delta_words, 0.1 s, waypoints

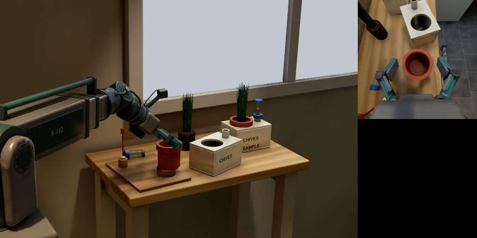R -15 614 1610, 64 67 37, 50 0 -87, 90. Camera 723, 1 32 95, 100 -2 0

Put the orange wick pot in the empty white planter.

R right 2 down 6 away 1 tipaway 0
